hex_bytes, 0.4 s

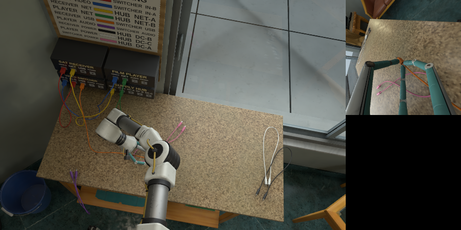R 15 1362 425, 68 70 -21, -67 71 21, 11, tips 0 -20 200, 7 3 200, -7 3 200. Base. Camera 1419, 8 89 44, 100 -8 0

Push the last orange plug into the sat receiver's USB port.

8007EA7C97E27F87DEF13800800800800800800800800800800800800
